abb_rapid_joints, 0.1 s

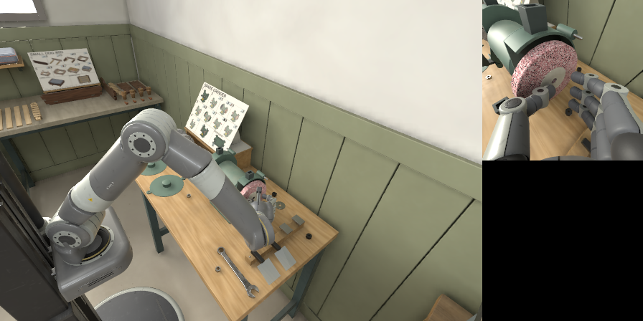R joints 33 35 -9 108 54 83 -73, 631 -164 174, 61 64 -47, 72 -69 0, 26, tips 0 -25 176, 30 24 178, 0 24 178, -30 24 178. Torso joints 760. Base. Camera 125 -645 882, 52 62 -58, 79 -61 5
MoveAbsJ [32.5,34.9,-9.5,107.7,54.2,83.1,-72.8], vmax, fine, tool0;
g_MoveTo 25.8;
Set_thumb [0.0,-25.3,175.8];
Set_index [30.3,23.5,178.1];
Set_middle [0.0,23.9,177.9];
Set_ring [-30.3,23.9,178.2];
Set_torso [760.2];
Set_base [0.0,0.0,0.0];

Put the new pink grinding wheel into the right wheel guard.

MoveAbsJ [31.3,33.7,-9.0,110.0,56.4,81.3,-73.4], vmax, fine, tool0;
g_MoveTo 26.4;
Set_thumb [0.0,-26.0,176.2];
Set_index [30.3,22.8,178.0];
Set_middle [0.0,23.8,178.7];
Set_ring [-30.3,23.7,178.3];
